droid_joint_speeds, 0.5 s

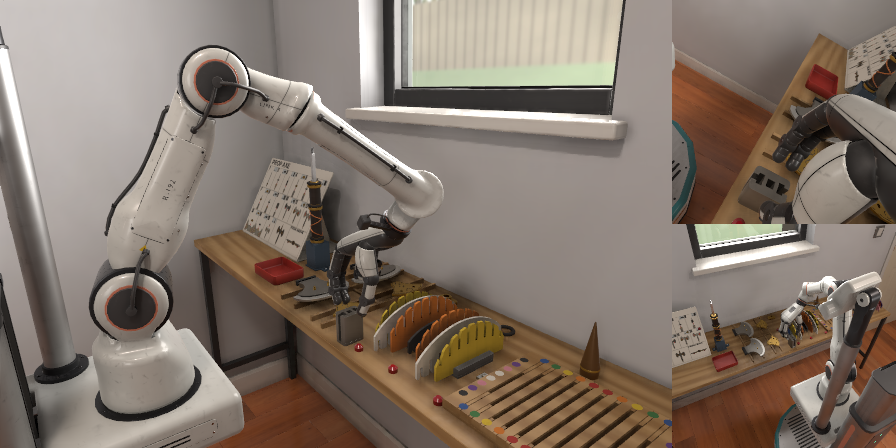R joints 14 20 106 7 91 -145, 488 8 90, -18 0 -98, -3 100 0, 50, tips 21 31 177, 33 102 178, 9 102 178, -14 57 94, -31 56 84. Torso joints 369. Base. Camera -50 -785 555, 51 81 -29, 84 -55 -4

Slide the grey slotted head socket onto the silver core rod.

[0.01, 0.06, 0.07, 0.07, -0.14, -0.03, 0.63, 0.000, 0.000, 0.000, 0.000, 0.000, 0.000, 0.000, 0.000, 0.000, 0.000, 0.000, 0.000, 0.000, 0.000, 0.000, 0.000, 0.000, 0.000, 0.000]
